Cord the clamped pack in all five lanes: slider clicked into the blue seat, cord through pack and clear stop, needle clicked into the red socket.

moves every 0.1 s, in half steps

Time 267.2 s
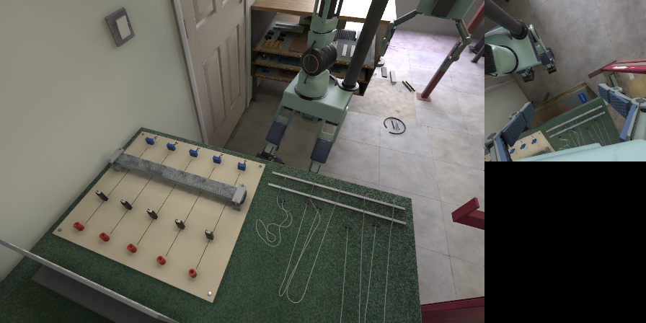C551 R616586407501600501585500447138e573533480

hold
B502498501
B506494504
B511487509
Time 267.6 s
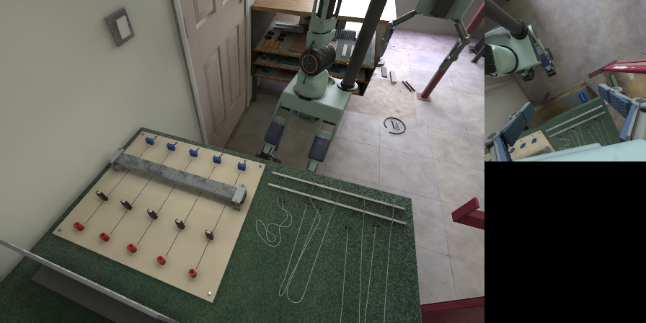C551 R615586406501600501585500448138e572533480

B516481513
B522475517
B526471519
B529468522
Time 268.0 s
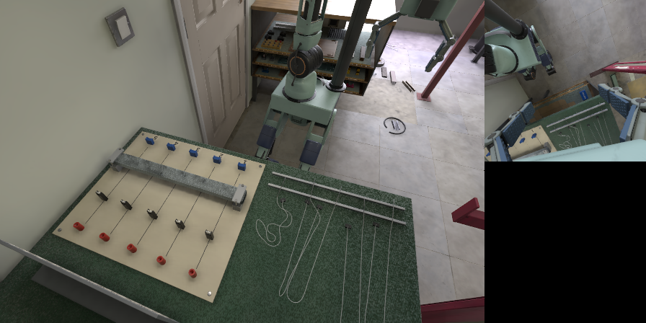C551 R604586405501600501588500452138e559533477

B530466523
B531466524
B530467523
B528469521
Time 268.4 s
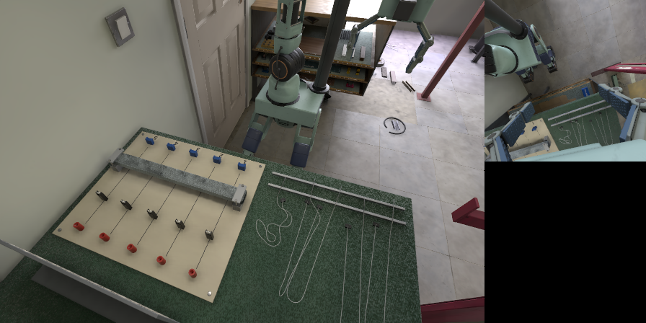C551 R591586403501600501591500458138e541533471

B524472519
B520476516
B516482512
B511487508
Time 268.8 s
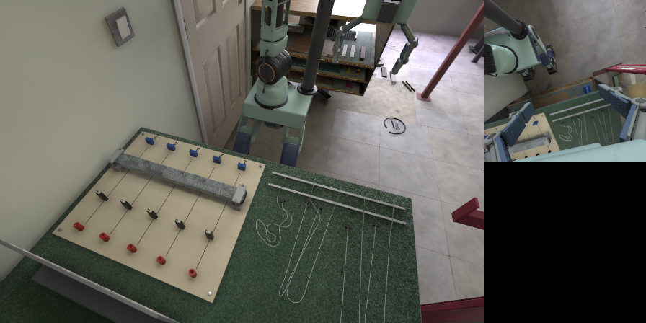C551 R583586401501600501593500462138e527533466

B505494504
hold
hold
hold
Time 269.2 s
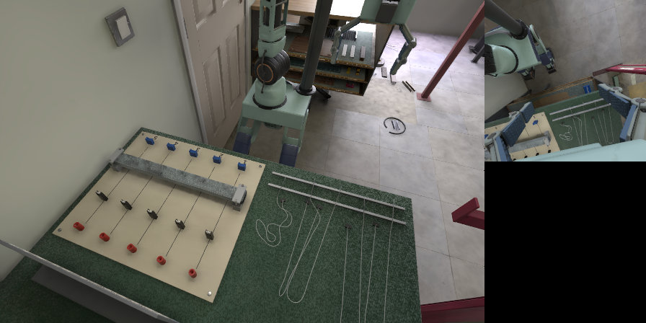C551 R582586401501600501593500463138e526533465

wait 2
R499502498
R499504492500498500500
R496510480498494501500
R492518469498490501500
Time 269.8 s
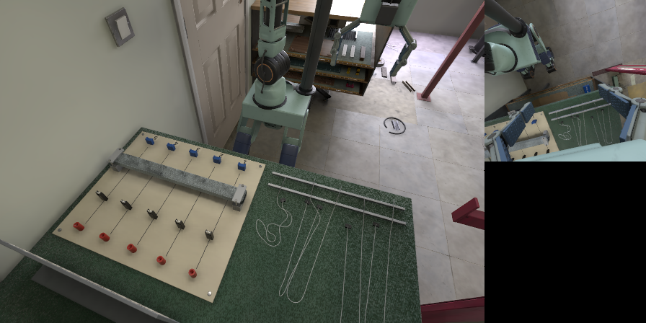C551 R581587399501600501594500465138e526533465

R489526457499486503500
R485532446499482503500
R478538438499480503500
R467544431499478503500
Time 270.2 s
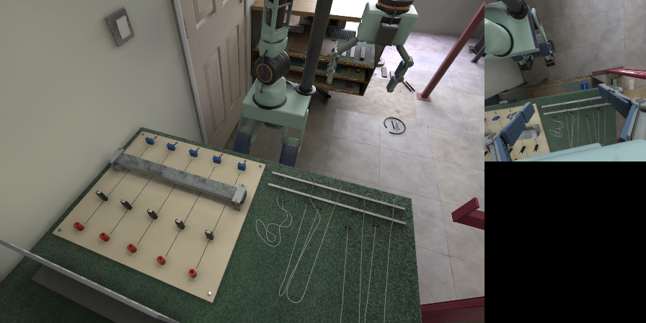C551 R578594388499600500597501477138e531533460

R459550425499476503500
R452554421499474503500e516506459
R444556423501474502500e506506454
R430564417500472500500e500508448
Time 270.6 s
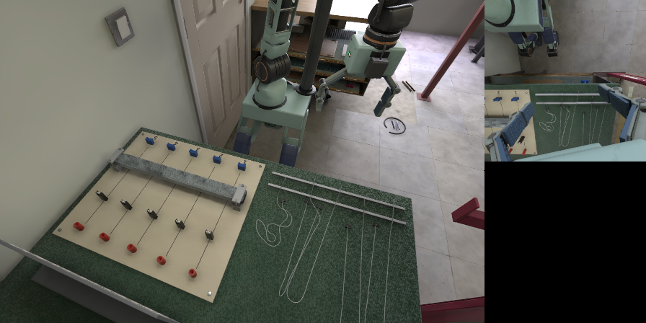C551 R569604373497600500600503494138e535534452

R421568418502470499500e496510447
R424560434499474498500e492510454
R431552448499478498500e486510462
R434550456499480498500e485510465
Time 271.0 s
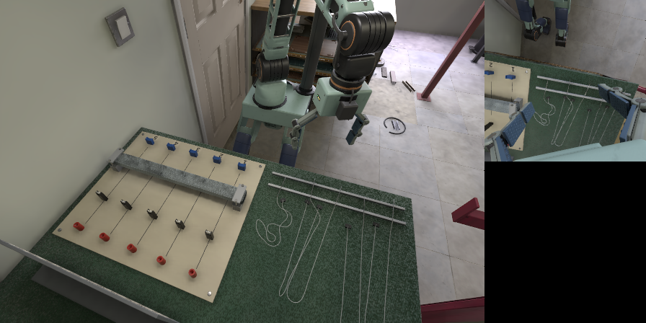C551 R553617358499600501599501514138e533536441

R440544462499482498500e482508470
R449536472499484498500e484506476
R458528480499488498500e486506481
R472520486497492499500e490504488
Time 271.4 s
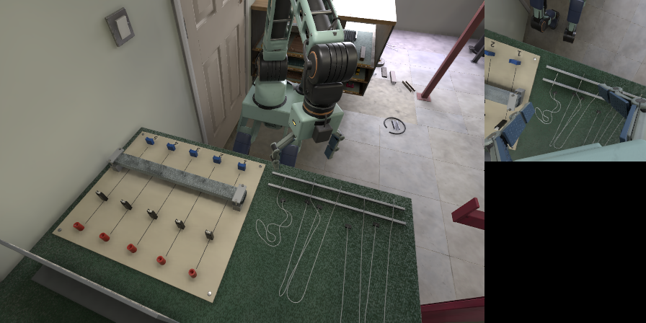C551 R542626351501600501596499526138e530538435

R485510492
hold
hold
hold
hold
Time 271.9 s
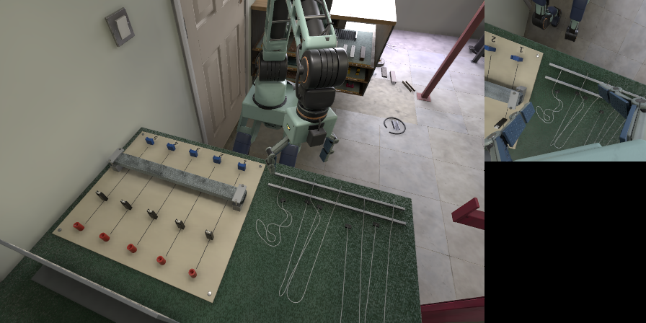C551 R540627350501600500596499528138e529538435

R494516495500500500460
R489538487500500500460
R479566475503500501460
R475584468503500501460
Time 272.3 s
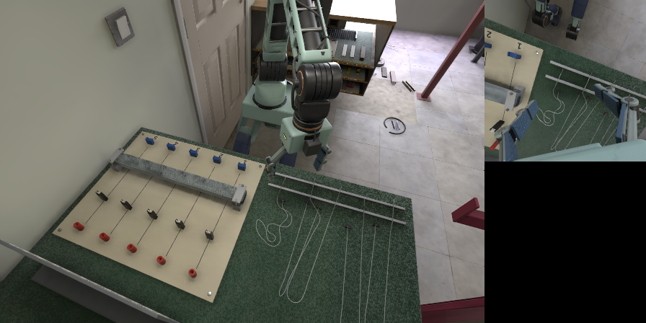C551 R538635347500600500596500528118e529540430

R475580466500500500460
R476562472498500501460
R484536482498500501460
R493518490498500501460
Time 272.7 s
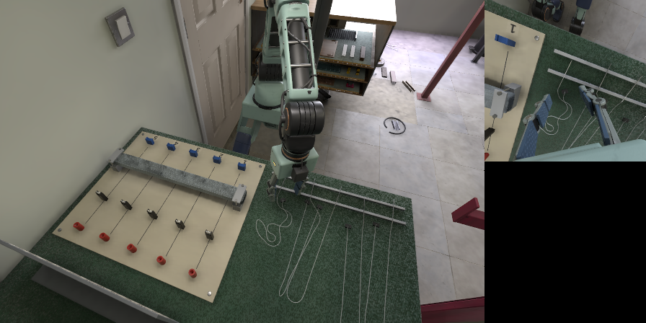C551 R533648341500600501596500528060e527545421

R497506497498500501465
hold
R500498500500500500500
hold
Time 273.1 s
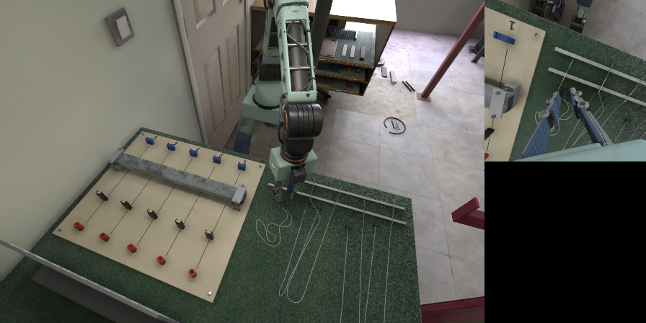C551 R532649341500600500596500528025e527545420

R500500500
hold
hold
R502508499
R504518499
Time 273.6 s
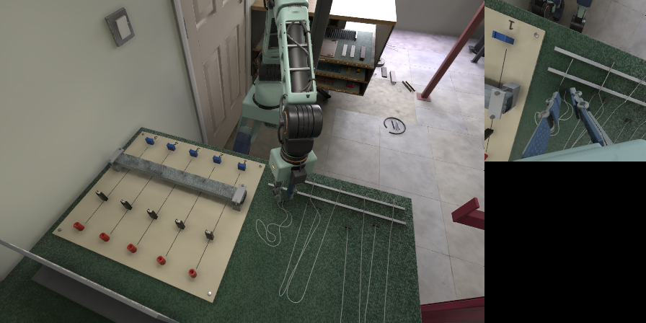C551 R533650341500600500596500528025e527545420

R504524499
R504522499499500498500
R502516499
R500510500
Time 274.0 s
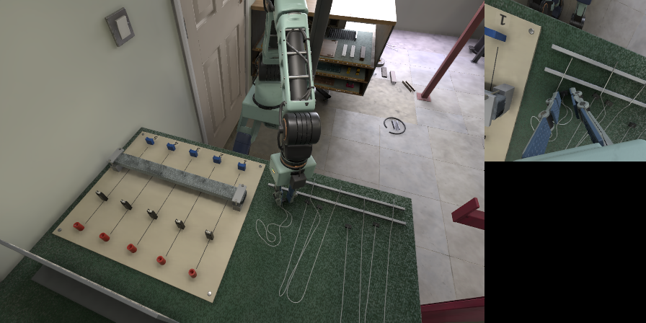C551 R533654340501600500596499528025e527546418

hold
hold
R500500500500500500475
hold
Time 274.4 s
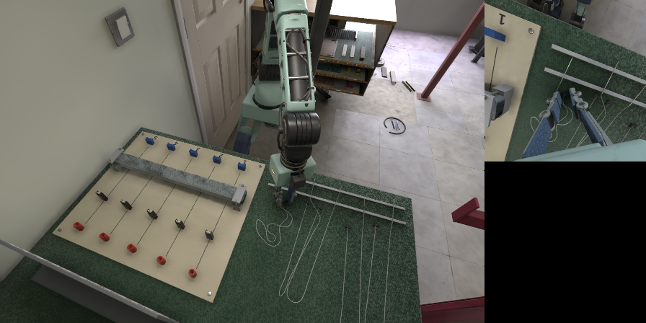C551 R533655340501600500596499528018e527546418

hold
hold
hold
hold
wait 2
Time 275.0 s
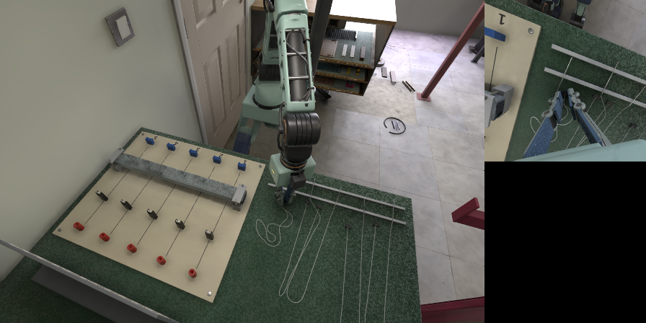C551 R533655340501600500596499528015e527546418

R497484503
R490466507500504500500
R476452518500514500500
R458448528500528500500
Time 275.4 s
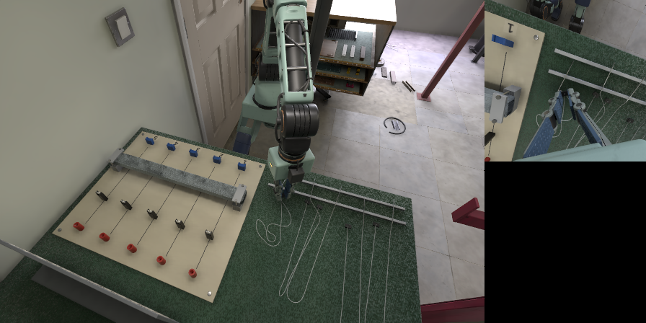C551 R531649342501600500597499523015e527544422

R436460541502546499500
R419476549502560499500
R409486552503558501500
R405490551501550502500
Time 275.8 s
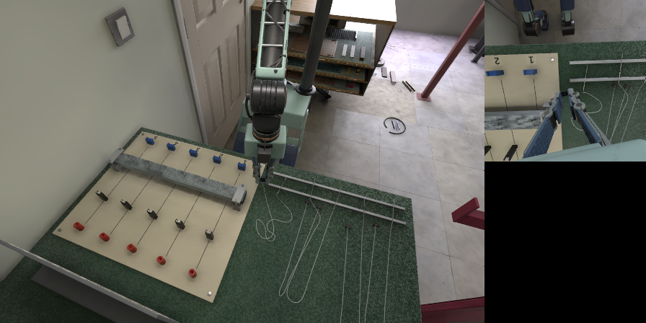C551 R514642352501600500599499484015e524539432

R404494549501534502500
R404496547500520500500
R401498546500510500500
R401500546
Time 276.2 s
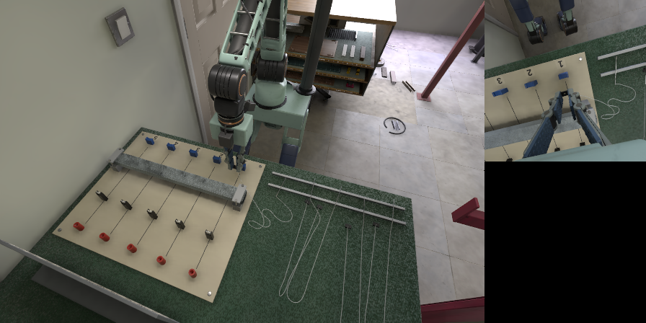C551 R496641361501600499594498467015e520537438

R399500547
R401500546
R399500547
R399500547
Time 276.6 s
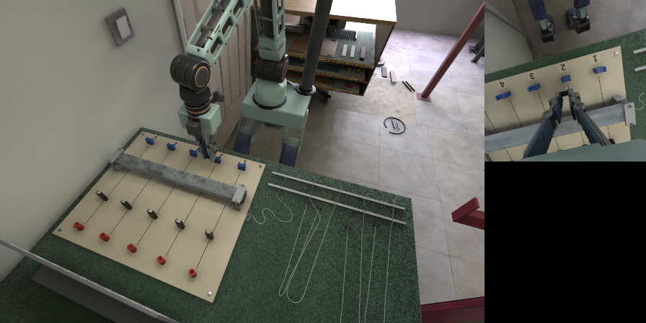C551 R475641371501600499594498467015e516537440

R399500547
R399502547
R401500544
R401500546
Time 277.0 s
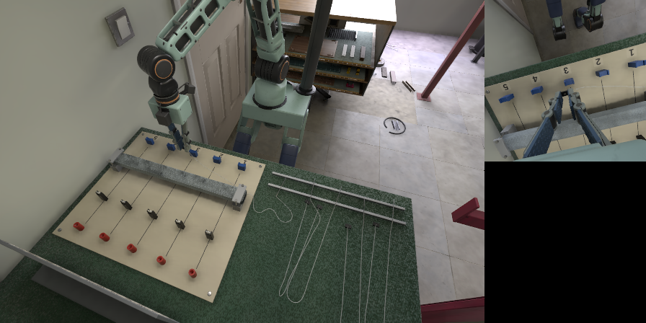C551 R450641382501600499594498467015e508539438

R401500546
R399502547501500502500
R403502545
R407506544
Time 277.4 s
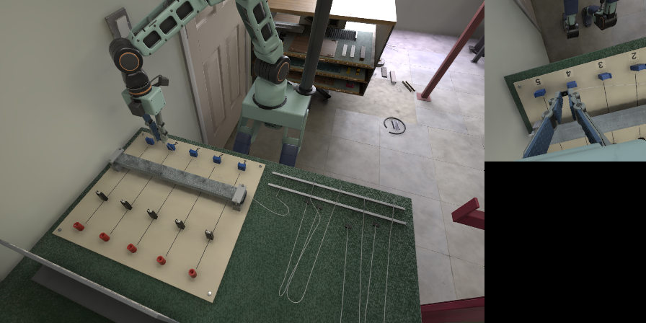C551 R429641392501600499594499467015e498543436

R425514536
R446520528
R469516516
R486510509
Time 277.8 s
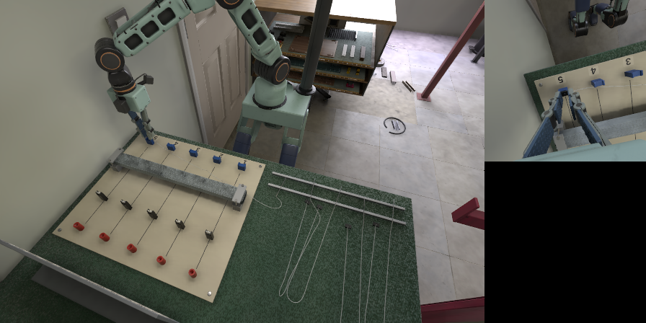C551 R416645398501600499594499467015e490547435

hold
R498502501
hold
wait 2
R499502498
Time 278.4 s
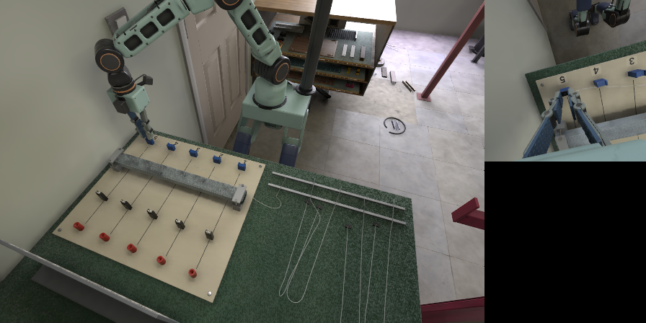C551 R416645398500600499594499467015e490547434

R498506494
R498508494500498500500
R499508496
hold
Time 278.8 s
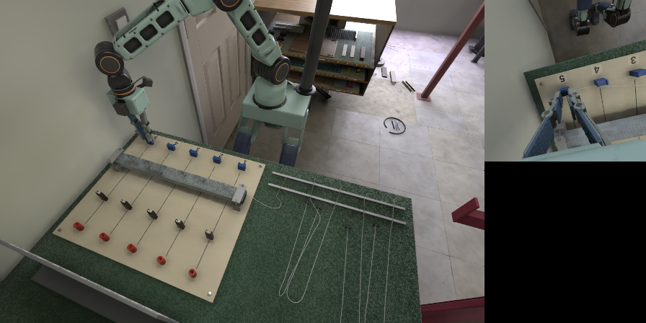C551 R415647397500600499595499468015e489548434

R500502500500500500510
R500500500500500500505
hold
hold
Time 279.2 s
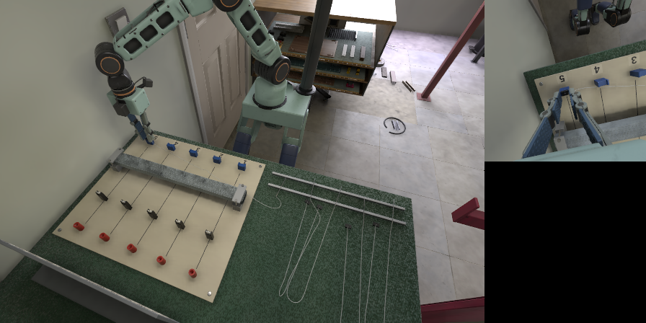C551 R415647397500600499595499468020e489548434

hold
R500496500
R500494500
hold
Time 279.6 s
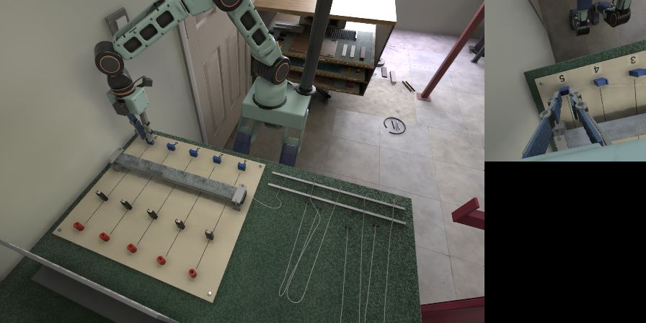C551 R415646397500600499595499468020e489548434

hold
R500500500500500500487
hold
hold
hold
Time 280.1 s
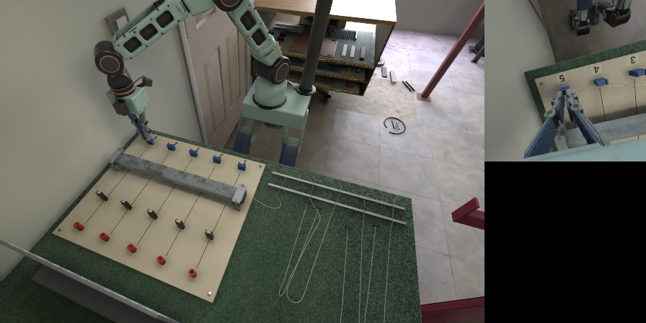C551 R415646397500600499595500468004e489548434

hold
R500506500
R500514500
R500520500
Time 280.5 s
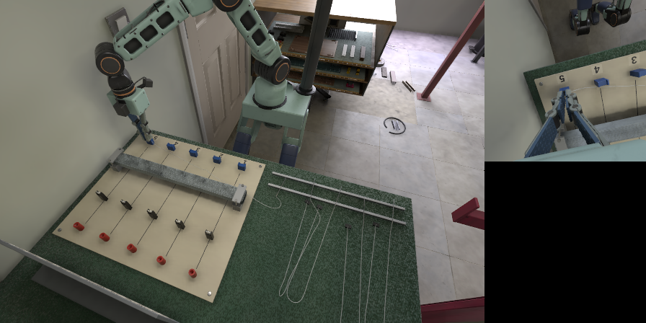C551 R415647397500600499595500468004e489548433

R500522500
R500528500
R500534500
hold
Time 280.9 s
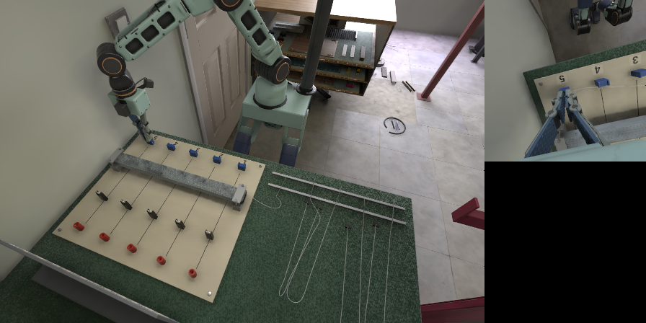C551 R416647398499600499595500468003e489548433

hold
hold
R500526500
R500518500
R500508500
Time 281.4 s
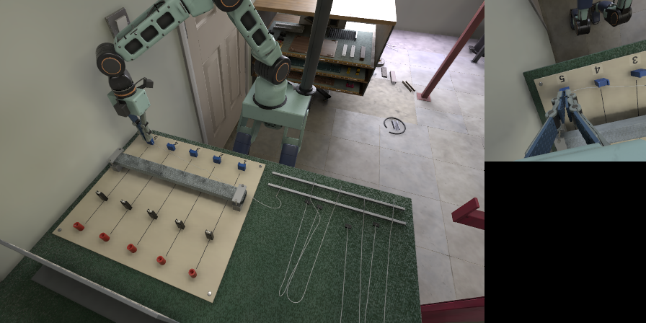C551 R416647397500600499595500468003e489548433

R500502500502500499509
R500502500500500500500
R500502500
hold
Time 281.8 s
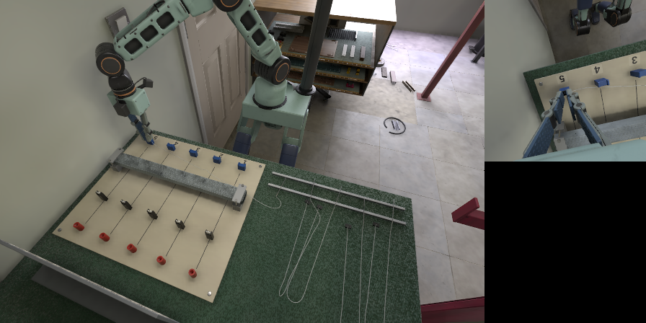C551 R416647397500600499595500468014e489548434

R500500500
R500490500
R506478498
R525478488500502500500
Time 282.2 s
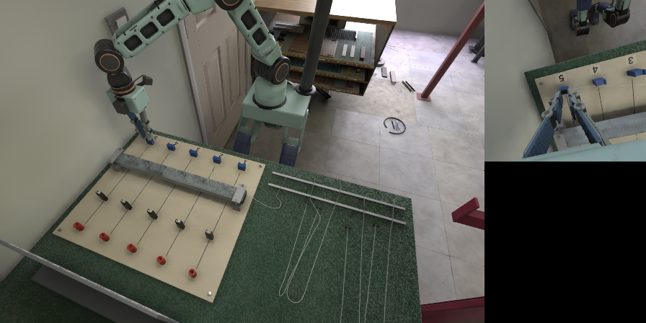C551 R416645397500600499595500468015e490547434

R551488475
R575496464500504500500
R589498457500504500500
R594500453500504500500
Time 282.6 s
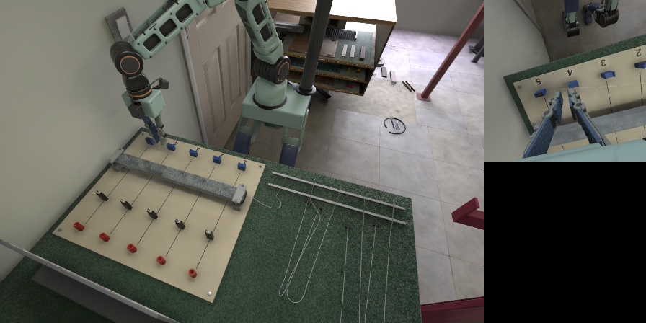C551 R433643389500600499594500465015e499543435

R594502453
R593500456499504498500
R595500455501506497500
R595502455
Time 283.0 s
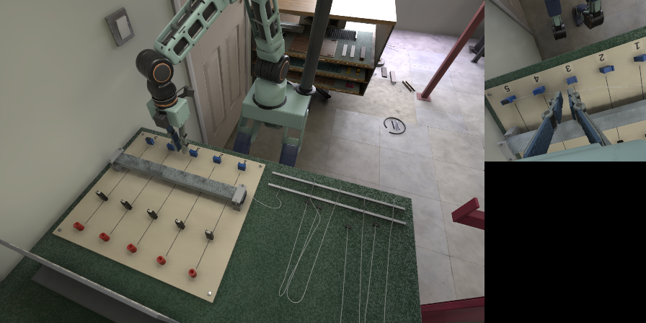C551 R454643380500600500592500462015e508540437

R597502455500504500500
R593500456
R595500455499504498500
R593502456499504498500
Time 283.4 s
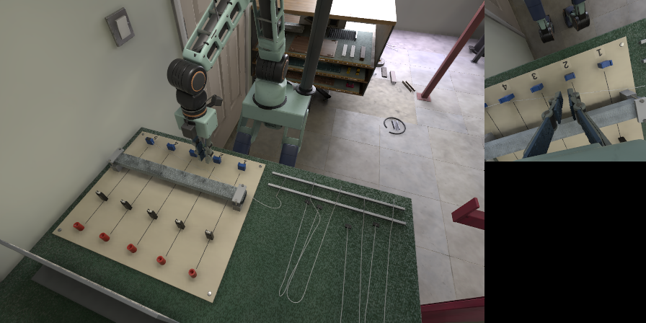C551 R474644370500600500591500459015e515538438

R593502456499504498500
R594500453499504498500
R594500453499504498500
R595500455500504500500
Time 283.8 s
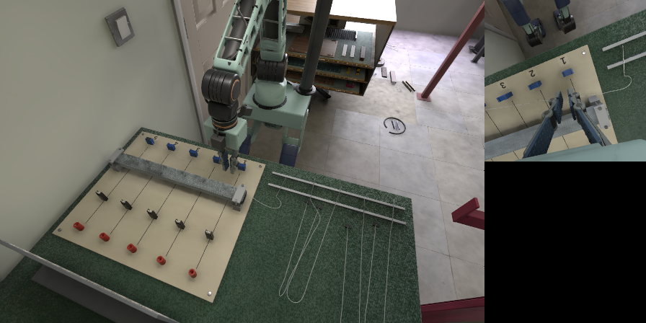C551 R494644360500600500590500456015e520538436

R595502455500504500500
R595502455499504498500
R593502456499504498500
R591506456499504498500
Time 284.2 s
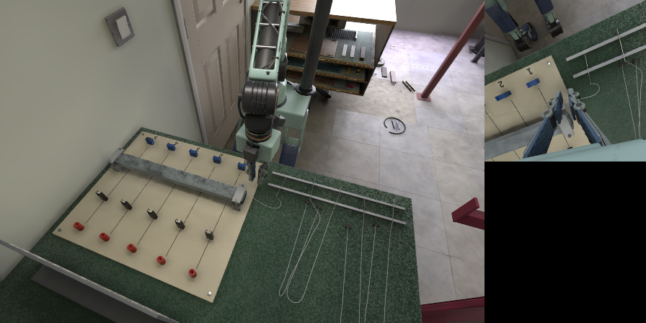C551 R515644351500600500588500453015e524540431

R585512458
R566520469497502499500
R544524480
R524520488
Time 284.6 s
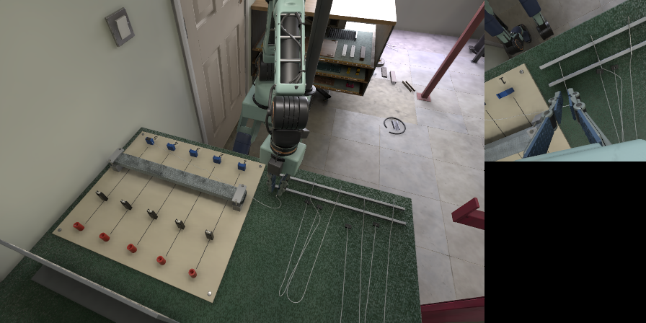C551 R528648345501600500588499452015e528542425

R511512494500500500500
R504506499
hold
hold
hold
